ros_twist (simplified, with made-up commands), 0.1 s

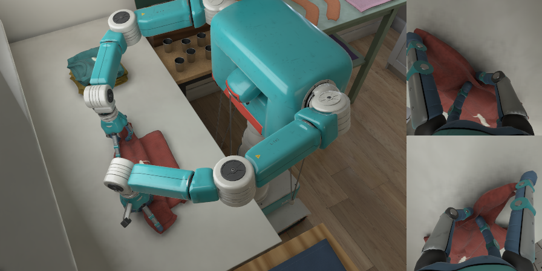R 500 -147 794, -15 8 -99, -87 47 17, 11, tips 0 -11 123, 92 0 112, 0 13 124, -96 0 109. L 548 117 794, -17 -2 -98, 98 12 -17, 14, tips 0 13 123, 97 0 108, 0 -15 123, -92 0 112. Base. Camera 662 646 1799, -32 -52 -79, -86 51 1

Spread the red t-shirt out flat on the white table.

right_twist: {linear: {x: 0.000, y: 0.000, z: 0.000}, angular: {x: 0.00, y: 0.00, z: 0.00}}
right_gripper: {position: 0.000}
right_thumb: {thumb_x: 0.000, thumb_y: 0.014, thumb_z: 0.001}
right_index: {index_x: 0.000, index_y: 0.000, index_z: 0.000}
right_middle: {middle_x: 0.000, middle_y: -0.012, middle_z: 0.002}
right_ring: {ring_x: 0.000, ring_y: 0.000, ring_z: 0.000}
left_twist: {linear: {x: 0.000, y: 0.000, z: 0.000}, angular: {x: 0.00, y: 0.00, z: 0.00}}
left_gripper: {position: 0.007}
left_thumb: {thumb_x: 0.000, thumb_y: -0.011, thumb_z: 0.000}
left_index: {index_x: 0.000, index_y: 0.000, index_z: 0.000}
left_middle: {middle_x: 0.000, middle_y: 0.012, middle_z: -0.001}
left_ring: {ring_x: 0.000, ring_y: 0.000, ring_z: 0.000}
cmd_vel: {linear: {x: 0.000, y: 0.000}, angular: {z: 0.00}}
